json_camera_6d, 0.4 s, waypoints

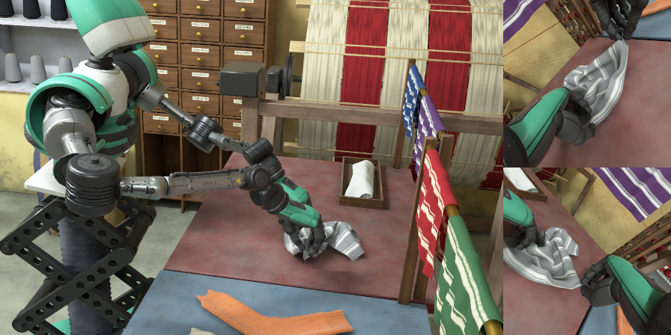R 121 181 1250, 9 91 40, 98 -15 10, 0, tips 16 42 122, 21 57 125, 4 57 124, -13 53 122, -28 55 109. L 108 159 1439, 1 93 38, -92 -14 37, 24, tips 15 -30 122, 21 -67 124, 4 -71 124, -12 -67 122, -28 -69 109. Base. Camera 1513, 3 -92 -39
{"right": {"position": [0.121, 0.181, 1.250], "rotation": [-0.152, -0.387, 0.910, 0.984, -0.145, 0.103], "gripper": 0.000, "thumb": [0.016, 0.042, 0.122], "index": [0.021, 0.057, 0.125], "middle": [0.004, 0.057, 0.124], "ring": [-0.013, 0.053, 0.122], "little": [-0.028, 0.055, 0.109]}, "left": {"position": [0.108, 0.159, 1.439], "rotation": [-0.400, 0.349, -0.848, -0.917, -0.142, 0.374], "gripper": 0.024, "thumb": [0.015, -0.030, 0.122], "index": [0.021, -0.067, 0.124], "middle": [0.004, -0.071, 0.124], "ring": [-0.012, -0.067, 0.122], "little": [-0.028, -0.069, 0.109]}, "base": [0.000, 0.000, 0.000]}

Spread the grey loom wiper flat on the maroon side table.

{"right": {"position": [0.121, 0.181, 1.250], "rotation": [-0.152, -0.387, 0.910, 0.984, -0.145, 0.103], "gripper": 0.000, "thumb": [0.016, 0.047, 0.120], "index": [0.021, 0.052, 0.124], "middle": [0.004, 0.057, 0.124], "ring": [-0.013, 0.054, 0.122], "little": [-0.027, 0.056, 0.109]}, "left": {"position": [0.111, 0.161, 1.439], "rotation": [-0.398, 0.350, -0.848, -0.917, -0.139, 0.374], "gripper": 0.015, "thumb": [0.016, -0.036, 0.122], "index": [0.021, -0.063, 0.124], "middle": [0.004, -0.067, 0.124], "ring": [-0.012, -0.064, 0.122], "little": [-0.027, -0.066, 0.109]}, "base": [0.000, 0.000, 0.000]}
